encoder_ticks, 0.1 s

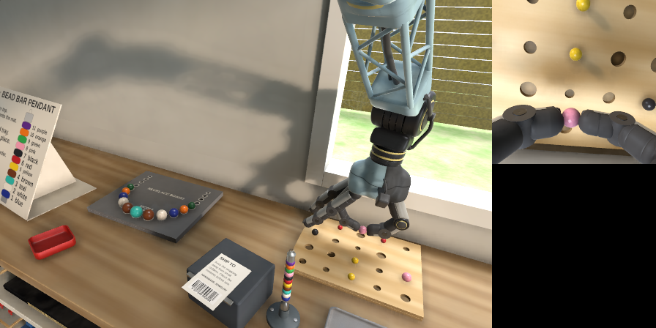R joints 26 65 14 63 -12 54 -111, 870 -270 63, 0 6 -100, -13 99 6, 12, tips 0 -21 158, 30 112 167, 0 14 160, -30 111 168. Torso joints 634. Camera 277 -290 480, 79 42 -44, 48 -88 3
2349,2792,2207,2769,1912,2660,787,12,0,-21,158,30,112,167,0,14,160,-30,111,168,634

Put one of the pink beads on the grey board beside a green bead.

2346,2787,2207,2779,1912,2656,791,0,0,-19,157,30,117,163,0,11,159,-30,111,167,634
